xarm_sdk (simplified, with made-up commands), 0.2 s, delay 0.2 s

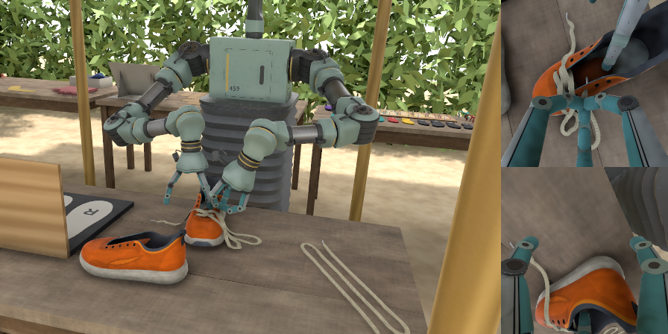R 386 -87 39, 5 8 -100, -41 91 5, 142, tips 0 -82 146, 71 41 146, -72 41 146. L 488 30 68, -3 -44 -90, -97 -19 13, 0, tips 0 7 134, 6 -4 135, -6 -4 133. Base. Camera 1478 313 535, -93 -19 -32, -22 97 5
right.set_servo_cartesian([385.6, -87.2, 39.3, 177.1, 4.2, -155.8])
right.set_gripper_position(850)
right.move_thumb(0.0, -81.8, 146.2)
right.move_index(70.8, 40.6, 146.5)
right.move_middle(-71.5, 41.1, 146.4)
left.set_servo_cartesian([487.6, 30.0, 68.0, 171.7, -25.0, -75.2])
left.set_gripper_position(0)
left.move_thumb(0.0, 6.5, 133.9)
left.move_index(6.0, -4.3, 134.7)
left.move_middle(-6.2, -3.5, 133.1)
base.move(0.0, 0.0, 0.0)

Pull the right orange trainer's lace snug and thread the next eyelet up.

right.set_servo_cartesian([385.7, -87.3, 50.1, 177.2, 4.1, -156.0])
right.move_thumb(0.0, -81.7, 146.3)
right.move_index(71.3, 40.8, 146.5)
right.move_middle(-71.3, 40.0, 147.3)
left.set_servo_cartesian([486.6, 28.7, 67.0, 171.7, -25.0, -75.2])
left.move_thumb(0.0, 0.8, 129.4)
left.move_index(-2.1, 1.0, 128.1)
left.move_middle(0.3, 0.3, 128.2)
base.move(-0.2, 0.0, 0.0)
